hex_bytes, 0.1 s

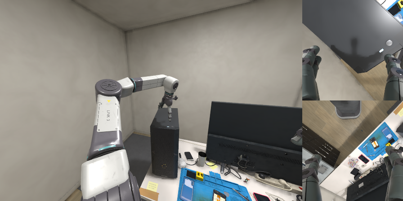R 338 139 116, 0 100 0, -39 0 92, 126, tips 0 -75 146, 12 74 147, -12 74 147. L 91 287 706, -14 94 30, 36 33 -87, 126, tips 0 75 145, 12 -74 147, -12 -74 147. Camera 1573, -1 26 97, 100 4 0

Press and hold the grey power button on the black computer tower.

800800800800800800000800800800800800800800800800800800800800800800000800800800800800800800800800
